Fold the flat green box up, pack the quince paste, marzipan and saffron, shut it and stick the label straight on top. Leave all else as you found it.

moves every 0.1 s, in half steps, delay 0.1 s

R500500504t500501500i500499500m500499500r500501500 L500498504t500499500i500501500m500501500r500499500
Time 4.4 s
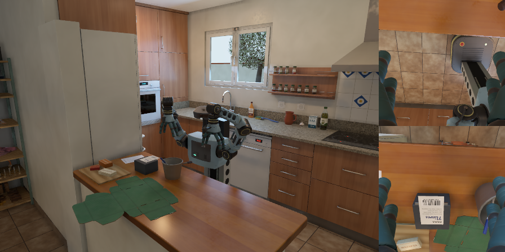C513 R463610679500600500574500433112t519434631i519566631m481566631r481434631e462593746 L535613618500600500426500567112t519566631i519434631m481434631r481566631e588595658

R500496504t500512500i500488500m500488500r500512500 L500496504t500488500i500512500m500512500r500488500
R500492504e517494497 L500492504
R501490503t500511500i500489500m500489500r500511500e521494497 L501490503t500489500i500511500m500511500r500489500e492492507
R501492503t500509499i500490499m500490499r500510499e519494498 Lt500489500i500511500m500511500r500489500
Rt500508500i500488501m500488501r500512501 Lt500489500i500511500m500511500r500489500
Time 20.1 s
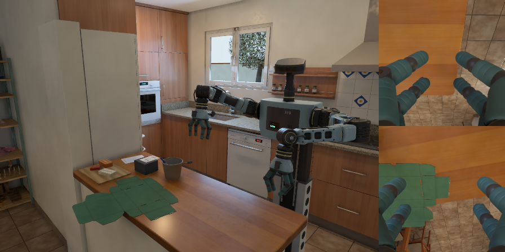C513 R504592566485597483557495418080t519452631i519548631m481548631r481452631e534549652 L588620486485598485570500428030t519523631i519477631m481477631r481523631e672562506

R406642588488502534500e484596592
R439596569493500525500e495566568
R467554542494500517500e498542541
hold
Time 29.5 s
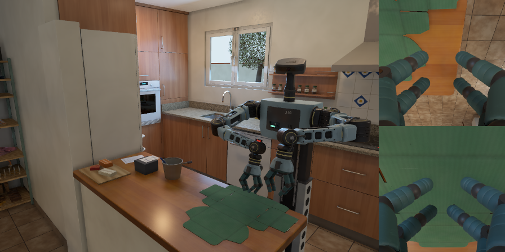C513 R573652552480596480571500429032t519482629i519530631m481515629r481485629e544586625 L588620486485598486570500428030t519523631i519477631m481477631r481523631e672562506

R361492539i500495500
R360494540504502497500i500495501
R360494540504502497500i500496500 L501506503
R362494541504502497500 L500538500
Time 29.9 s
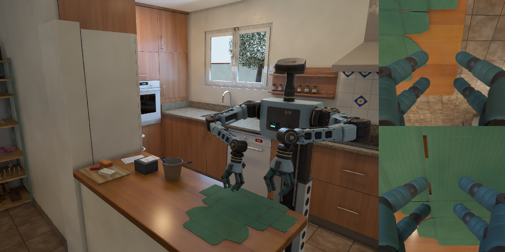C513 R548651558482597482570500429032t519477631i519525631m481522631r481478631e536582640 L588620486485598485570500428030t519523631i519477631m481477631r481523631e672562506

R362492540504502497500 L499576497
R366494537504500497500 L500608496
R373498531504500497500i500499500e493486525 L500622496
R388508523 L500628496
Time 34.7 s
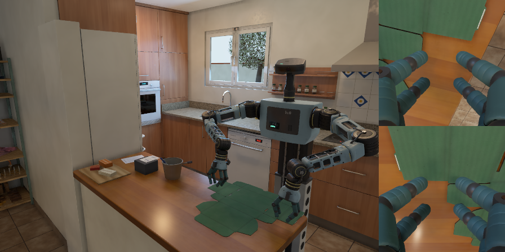C513 R542655577483597483570500429030t519477631i519523631m481522631r481478631e533582658 L601655497481598504583518447031t518524632i519476631m481477631r481523631e683576506

R653494499493500506500e508520449 L494474489535464510500
R656494498493500506500 L494478489535464510500
R656494498493500506500 L492482489535464510500
R656494498493500506500 L489488490535462510500
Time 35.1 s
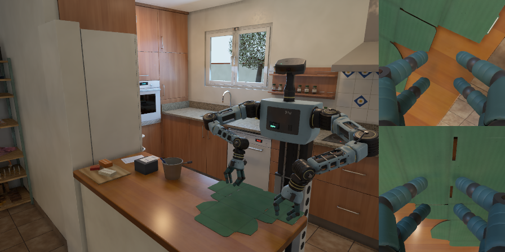C513 R565654576479596480570500429030t519477631i519523631m481523631r481478631e535586649 L600651496474595518590530469031t518524632i519476631m481477631r481523631e685577506

R654496497493500506500 L487492490534462512500
R646502495493500506500 L487496490534462512500
R633506494493500506500 L485498489532462513500
R612516492493500506500 L487500490532462513500
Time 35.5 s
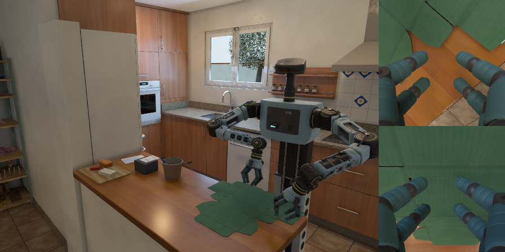C513 R585654575476594477570500429030t519477631i519523631m481523631r481478631e539591638 L598650494466590528592538491031t518524632i519476631m481477631r481523631e685578506

R592526492494500504500 L485500489532460513500
R562538494 L485500489532460513500
R537542497497500501500 L485500491532460513500e501514503
R516534499 L483500490532460513500
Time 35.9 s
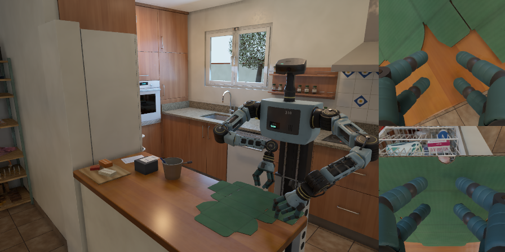C513 R599658574474593475570500428030t519477631i519523631m481523631r481478631e548598627 L595650492453582534588543517031t518524632i519476631m481477631r481523631e686581507

L485500491532460513500
R503508504 L485500491532462513500
L485500489532462513500
L486500491532462513500
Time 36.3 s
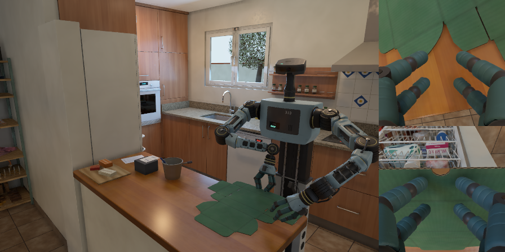C513 R601662573474593474570500428030t519477631i519523631m481523631r481478631e550600626 L592650490439571536578543546031t518524632i519476631m481477631r481523631e687584508

L485500491532460513500
L484500492532460513500
L485500491532460513500
L484502492532462513500
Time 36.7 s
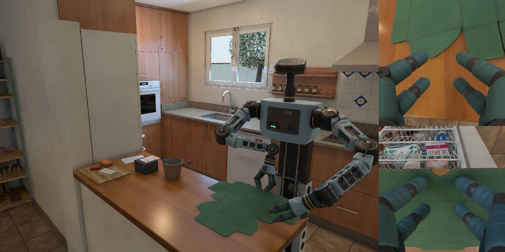C513 R601662573474593474570500428030t519477631i519523631m481523631r481478631e550600626 L590650488429562534565539565031t518524632i519476631m481477631r481523631e688587509

R499500502 L484504492533464513500
R497510501 L478508494534466516500e495548520
R496520500 L474512494538468518500e489562528
R496530500 L472514498539472520500e481572535
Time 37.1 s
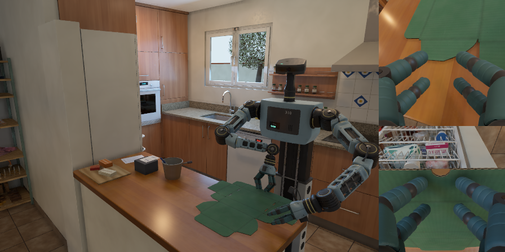C513 R601662573474593474570500428030t519477631i519523631m481523631r481478631e550600626 L586651487419550529548530582031t518524632i519476631m481477631r481523631e689591510

R496534498 L470516497539472520500e475574539
R496536498 L470518497538474522500e469572543
R495534497 L469518501536474521500e464568543
Rt499500500 L457520513526480514500e459556540
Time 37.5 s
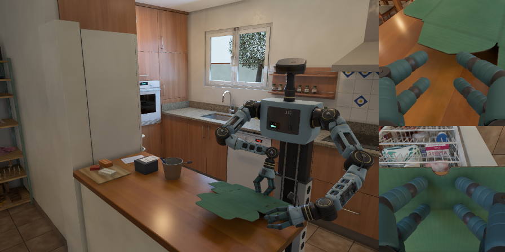C513 R600668573473593474570500428030t519477631i519523631m481523631r481478631e551602627 L581653485409533525531514594031t518524632i519476631m481477631r481523631e684605517

R499514502 L442518530515488509500
L429518544
L422516550
Rt501500500m500501500r500499500 L419514551
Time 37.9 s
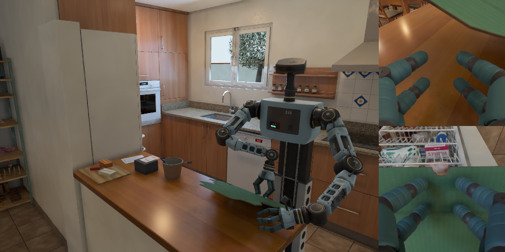C513 R600670572473593474570500428030t518477631i519523631m481522631r481477631e551602627 L572656489407527523526508596031t518524632i519476631m481477631r481523631e679610521

R499496502499500502500 L424514549
R498472504496500503500 L446510536
R496444505495500506500m500501501r500499501e486476491 L469504523
R493426506492498507500m500501501
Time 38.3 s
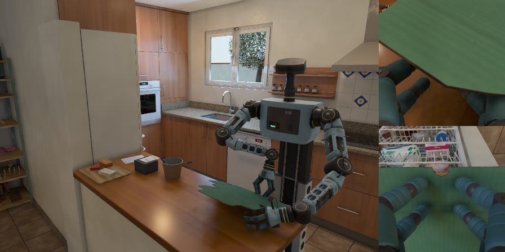C513 R599668573473592473570500428030t519477631i519523631m481523631r481477631e551602627 L561658496407527523526508596031t518524632i519476631m481477631r481523631e670612524

R490424507491498509500 L497498505t500499499
R485436504489494510500
R474452499488490512500m500499500
R456464495483484517500
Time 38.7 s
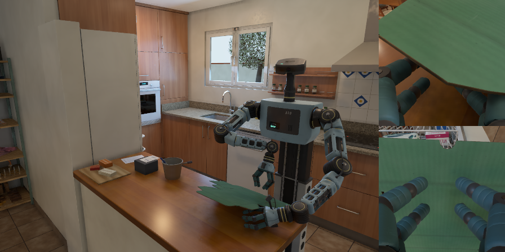C513 R598657573469590468571499430030t519477631i519523631m481524632r481476632e548598626 L561659496406527523526508596030t518523631i519476631m481477631r481523631e669612525

R439470489478478518500 Lt501500500
R427472486475474521500
R424476484473472520500 Lt501501500
R426488483473472520500 Lt500501500
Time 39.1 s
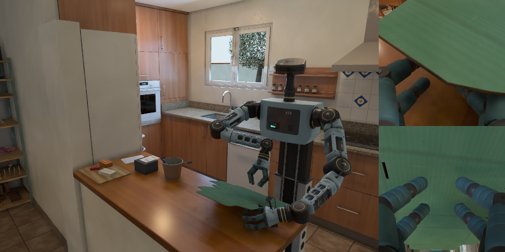C513 R587652570465581452580499440030t519477631i519523631m481523632r481477632e541590633 L560659496406527523526508596030t519523631i519476631m481477631r481523631e669612525

R430500480473472520500e468464555
R437512479474474519500
R445518481475478515500
R458528487482482511500
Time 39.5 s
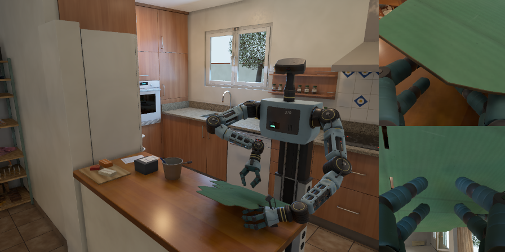C513 R577652566465571438587500451030t519477631i519523631m481523632r481477632e537586639 L560659496406527523526509596031t519523631i519476631m481477631r481523631e669612525

R471538491488488507500
R484550497
R494556499 L503496504497500501500
R499546502 L505488503487502505500t499500501
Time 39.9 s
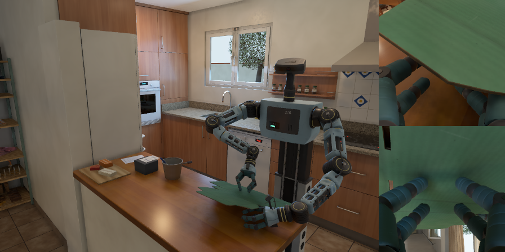C513 R572658564467564431590500457030t519477631i519523631m481523632r481477632e537588644 L561659496406527522526509596031t519523631i519476631m481477631r481523631e669612525

R501534503500500500500 L507478503473506510500
L509470504464508512500
L509468504460508515500
Ri500501501 L509476504471506511500
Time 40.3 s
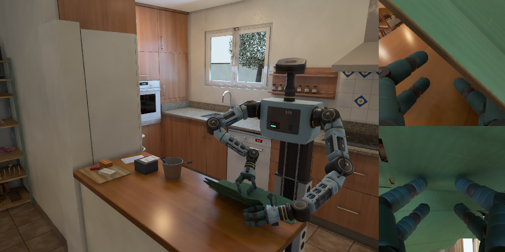C513 R573661564467564431590500457030t518476631i519522630m481523632r481477632e538590644 L562656496406526522528523593030t518523632i519476631m481477631r481523631e671613525

hold
Rt501501500 Lt500499499
Ri500501502
hold
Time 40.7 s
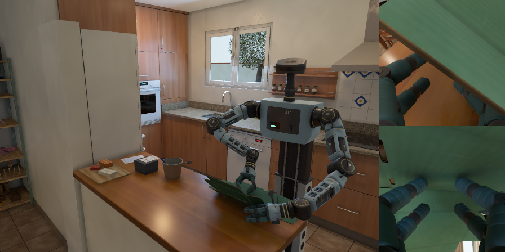C513 R573661564467564430590500457030t518477631i519523630m481523632r481477632e537590644 L562653497405524521529533590029t518522631i519476631m481477631r481523631e674613525

hold
L504492511492506503500t501501500
Ri500502502 L508488517485512508500e507498494
R498512504t502501501 L511482523476520513500
L512478526470524517500t500501500
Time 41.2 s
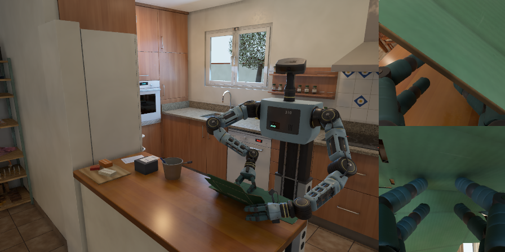C513 R573661564468564430590499457029t518477631i519522631m481523632r481477632e537590644 L563652498406522525532539586029t519522631i519476631m481477631r481523631e675613525

Rt502501500 L512474526467526518500t500502500
L513472524465528519500
L514472522462530520500
L514470522462530520500
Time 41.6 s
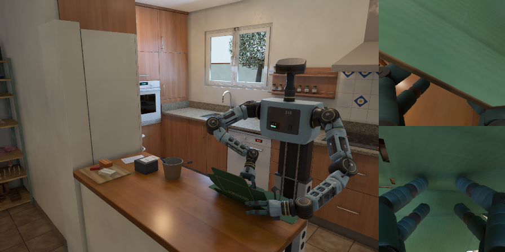C513 R573661564467564430590500457029t518477631i519523631m481523632r481477632e537590644 L565649502408519533538555574030t519523631i519476631m481477631r481523631e675613524

L514470522462530520500
Ri500502501 L515470525462532520500
L517472525463532518500
L516474527465534519500
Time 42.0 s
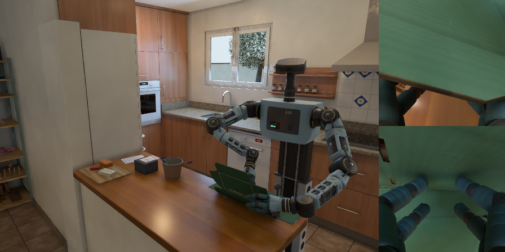C513 R573661564467564430591500457029t518477631i519523631m481523632r481477632e537590644 L567644506413517546542575551031t519523631i519476631m481477631r481523631e675612523

L518474528466534517500
L520476529466534517500
L521478530465534519500t499500501
Rt502500499 L523480531464532521500
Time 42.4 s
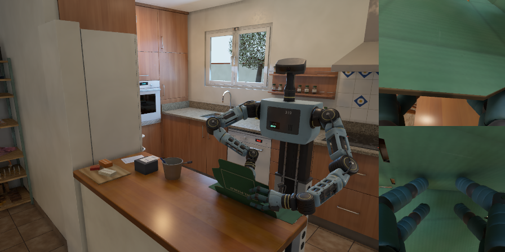C513 R573661564467564430591500457029t518477631i519523631m481523632r481477632e537590644 L570640510419519556542585531031t519524631i519476631m481477631r481523631e674611522

L525482532464530521500e510488489
Rt502499500 L527484532462530520500
L529488533462528520500
L531490532459528521500
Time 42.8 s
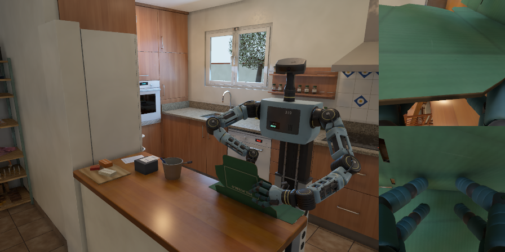C513 R573661564467564430590500457029t519477630i519523631m481523632r481477632e537590644 L574638515428523565534594503030t518523632i519476631m481477631r481523631e676609520

Ri500502501 L532492535459526521500
L534492536458524520500t501501499
L536494541458522520500
Rt501499501 L538496542457518517500
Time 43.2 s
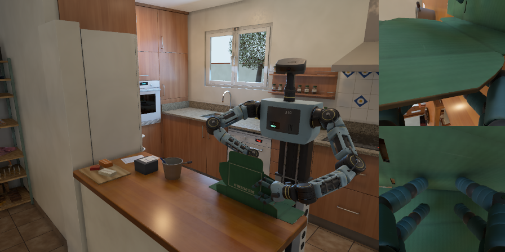C513 R573661564467564430590500457029t519477631i519523631m481523632r481477632e537590644 L579637521434531568522595478030t518523631i519476631m481477631r481523631e682608520

L540498547455518516500
L541502550454518514500
L544506553453520511500e555478490
L543512555454520509500
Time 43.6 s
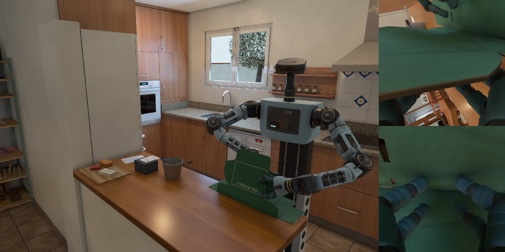C513 R573661564467564430590500457029t519478631i519523631m481523632r481477632e537590644 L586637528437543565511588453030t518523631i519476631m481477631r481523631e691606519

Rt501498501 L537518553457520507500
L531520547463518503500t501502501
L520514533475512502500
L509508518487506499500
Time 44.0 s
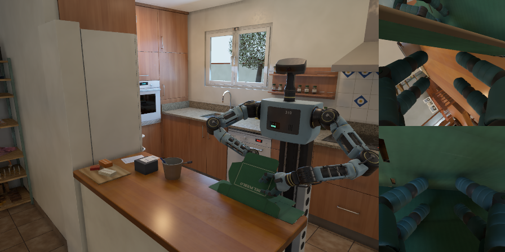C513 R573661564467564431590500457029t519477631i519523631m481523632r481477632e537590644 L591640535442555560504576435031t519524631i519476631m481477631r481523631e697603518

L494498495502496492500
L478490472514488484500
L463488452522480477500t501500500
L452490433525476474500t500499500
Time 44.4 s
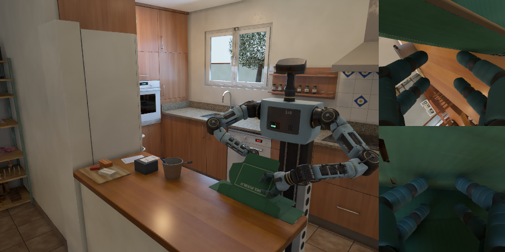C513 R573661564467564431590500457029t519477631i519523631m481523632r481477632e537590644 L589639533443556560511578438031t519524631i519476631m481477631r481523631e694603518

L441500419527474471500t499500500
Rt501498501 L433512407527472471500t499500500
L429532396522474473500
Rt500497501 L433550394514478474500
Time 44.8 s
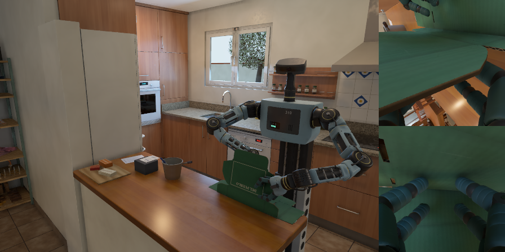C513 R573661564467564431590500457029t519477631i519523631m481523632r481477632e537590644 L580640519443556560531583453031t519523631i519476631m481477631r481523631e680604516

L447564396502486477500
L468568403490490478500
L502558424480494477500
L532544446472498474500
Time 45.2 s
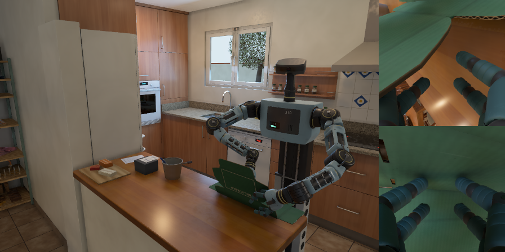C513 R573661564467564431590500457029t518477631i519523631m481523632r481477632e537590644 L574650503447563557543578455031t519523631i519476631m481477631r481523631e663600518

L551532462471498473500e532482479
Rt501497501e501498494 L560528471469500472500
Ri500503500 L560526475471500473500
L558524479472500474500
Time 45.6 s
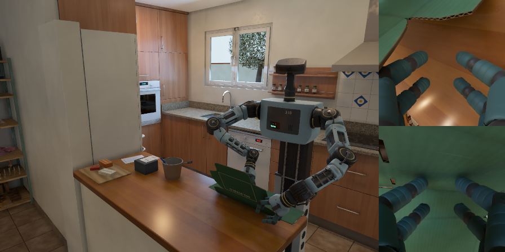C513 R573661564467564431590500457029t518477631i519523631m481523632r481477632e537590643 L582656498457578545554563444031t519523631i519476631m481477631r481523631e668598515

L543518485480500482500
Ri500503501
hold
hold
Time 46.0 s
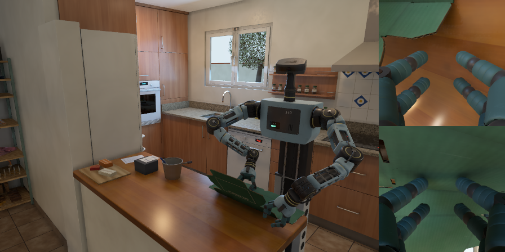C513 R573661564467564431590500457030t518477631i519523631m481523632r481477632e537589643 L588658495463585538558553439031t519523631i519476631m481477631r481523631e672597513

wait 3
L497500501
Ri500502502
hold
hold
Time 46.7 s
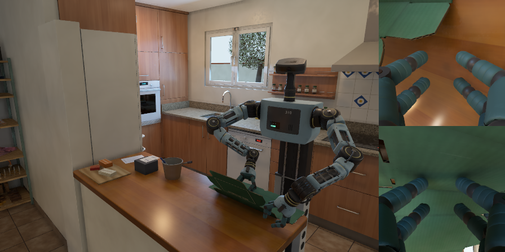C513 R573661564467564431590500457030t518477631i519523631m481523632r481477632e537589643 L588658495463585538559553439031t519523631i519476631m481477631r481523631e672597513

R497494501 L501506503495488496500
R497478501503502499500t502497501 L503512504493476492500
R498472499506502496500i500503501 L506518505490466489500
R502472496508504493500t501500500i500501500 L508516506490464489500
R506484496516508490500t499502499i500499499 L510512507493472492500
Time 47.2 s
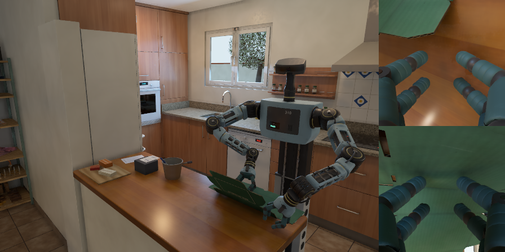C513 R572659564467565432590500457034t520474632i519525632m481523632r481477632e537588643 L588660495463587532566549443031t519523631i519476631m481477631r481523631e675597513

R510492493523512484500i500498499 L506506505
R510496489529514480500t499502499
R509498486533516476500
R509500486535516472500e505474460
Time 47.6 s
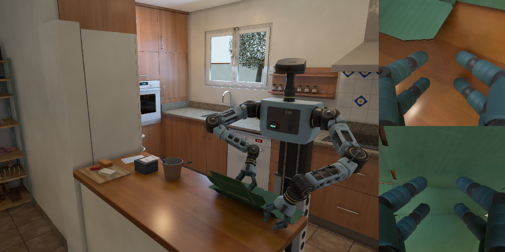C513 R573657563469576442587498451031t519476631i519524631m481523632r481477632e537585639 L589661495462589525574545450031t519523631i519476631m481477631r481523631e678597513

R510500487538518471500e506474459
R510498487538518471500
R511498485538518471500
R511498485538518471500
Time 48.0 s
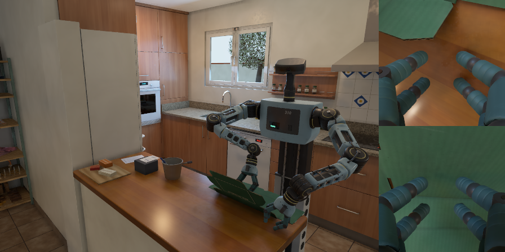C513 R575658561477589462582496442030t519477631i519523631m481523632r481477632e538581633 L589662495462589525574545450031t519523631i519476631m481477631r481523631e678597513

R511500485538518471500
R511500485538518471500
R509502486537518473500
R510500489532516475500
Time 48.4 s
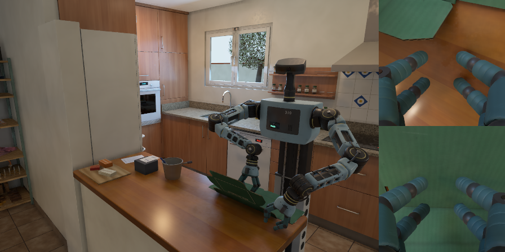C513 R576658559488598483575497434030t519477631i519523631m481523632r481477632e541581627 L589662495463589525574545450031t519523631i519476631m481477631r481523631e678597513

R509502491525512479500
R507508494518510484500
R504520497514506489500
R502536501
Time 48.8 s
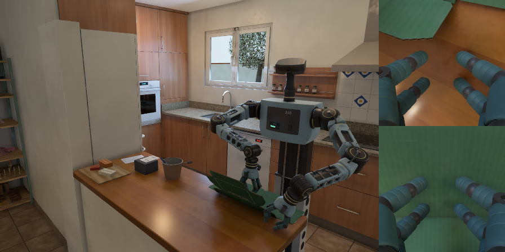C513 R578658557497600496570499429030t519477631i519523631m481523632r481477632e543582624 L589662495462589525574545450031t519523631i519476631m481477631r481523631e678597513

R501548503 L504498506
R501540503 L520498523498502499500
R501524503 L539498540500504500500
Rr500501500 L545494550500514500500
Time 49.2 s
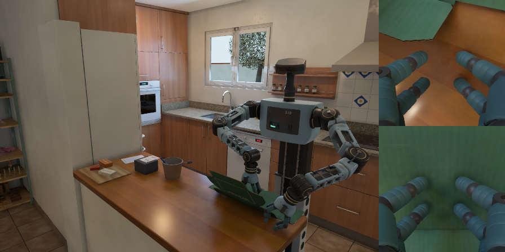C513 R578664557500600500569500428030t519477631i519523631m481523631r481476631e545586622 L589662496463589525574545450031t519523631i519476631m481477631r481523631e679597513

Rm500501500 L542490548504524502500
L540492552504532502500i500501500
Rr500502500 L543492560504534502500
L550492572502526501500
